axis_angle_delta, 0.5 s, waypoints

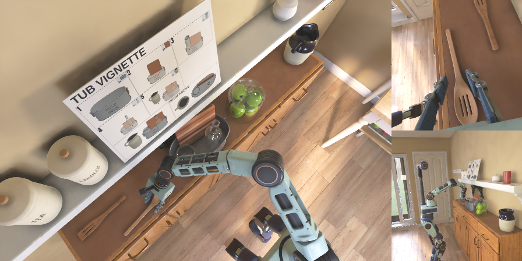R 578 287 40, -5 50 -86, 100 8 -1, 49. Base. Camera 384 212 1154, 26 -25 -93, -70 -72 0

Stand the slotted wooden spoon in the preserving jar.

position: 0.2 0.0 -2.1; rotation: 0.01 -0.82 -0.58 0.9; gripper: 3.7
